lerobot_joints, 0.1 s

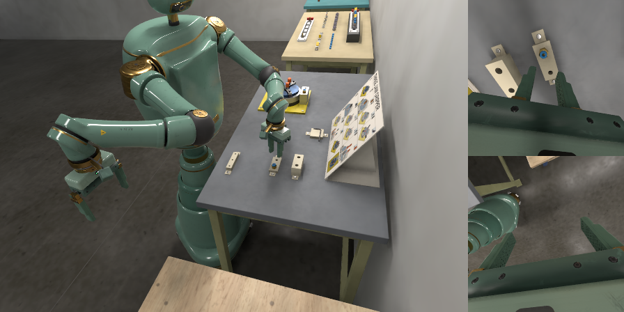R joints 83 17 77 118 39 139 -7, 162 -580 274, 0 0 -100, 0 -100 0, 110. L joints 58 4 -71 83 95 -122 -1, 422 -24 80, -1 0 -100, -92 39 1, 34. Torso joints 419. Base. Camera 732 -873 805, -40 67 -63, 89 44 -10
{"right_j1.pos": 82.9, "right_j2.pos": 17.2, "right_j3.pos": 77.5, "right_j4.pos": 117.9, "right_j5.pos": 38.6, "right_j6.pos": 139.3, "right_j7.pos": -7.0, "right_grip.pos": 100, "left_j1.pos": 57.9, "left_j2.pos": 4.3, "left_j3.pos": -71.4, "left_j4.pos": 83.1, "left_j5.pos": 94.8, "left_j6.pos": -122.3, "left_j7.pos": -0.9, "left_grip.pos": 31, "t1.pos": 419.1, "forward.pos": 0.0, "left.pos": 0.0, "turn_left.pos": 0.0}

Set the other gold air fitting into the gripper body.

{"right_j1.pos": 83.0, "right_j2.pos": 17.2, "right_j3.pos": 77.5, "right_j4.pos": 117.9, "right_j5.pos": 38.6, "right_j6.pos": 139.3, "right_j7.pos": -7.0, "right_grip.pos": 100, "left_j1.pos": 57.1, "left_j2.pos": 1.0, "left_j3.pos": -71.7, "left_j4.pos": 79.0, "left_j5.pos": 91.3, "left_j6.pos": -119.7, "left_j7.pos": -2.4, "left_grip.pos": 31, "t1.pos": 419.1, "forward.pos": 0.0, "left.pos": 0.0, "turn_left.pos": 0.0}
